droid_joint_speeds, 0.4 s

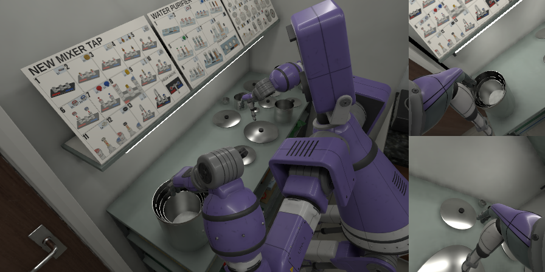R joints 126 59 -102 123 -131 85 -85, 520 -240 86, 4 -2 -100, 89 -45 4, 96, tips 15 -12 123, 24 106 124, 6 106 126, -10 40 66. L joints 6 75 84 126 97 -111 23, 304 409 301, 0 0 -100, -100 0 0, 96, tips 15 12 123, 21 -106 124, 4 -106 125, -13 -107 122. Torso joints 363. Base. Camera 3 664 847, 52 -55 -65, -79 -60 -11

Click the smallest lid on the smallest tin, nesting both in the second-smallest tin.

[0.00, -0.01, 0.00, 0.01, 0.00, 0.01, 0.01, 0.00, 0.000, 0.000, 0.000, 0.000, 0.000, 0.000, 0.000, 0.000, 0.000, 0.000, 0.000, 0.000, 0.00, -0.01, 0.00, -0.01, 0.00, 0.00, -0.02, 0.00, 0.000, 0.000, 0.000, 0.000, 0.000, 0.000, 0.000, 0.000, 0.000, 0.000, 0.000, 0.000, 0.000, 0.026, -0.081, 0.008]
